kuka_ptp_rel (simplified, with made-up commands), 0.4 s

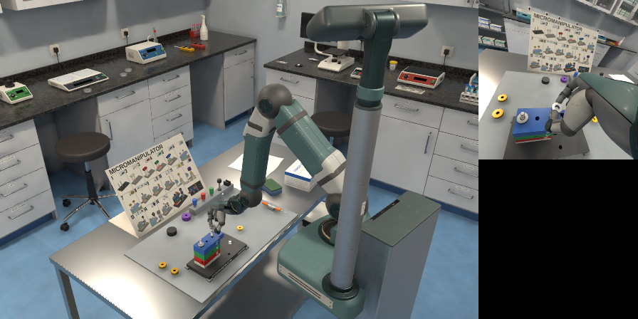R joints -10 40 134 -37 37, 519 118 150, 14 40 -91, 95 -32 1, 10, tips 18 25 107, 18 57 109, 7 45 65. Torso joints 840. Base. Camera -471 875 1125, 65 -58 -49, -67 -74 0

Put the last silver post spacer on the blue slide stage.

PTP_REL {A1 -0.11, A2 0.99, A3 -0.30, A4 -0.78, A5 0.07}
GRIP(8.9)
SET_thumb({thumb_x -0.6, thumb_y -1.1, thumb_z -0.1})
SET_middle({middle_x 0.0, middle_y -1.2, middle_z 2.6})
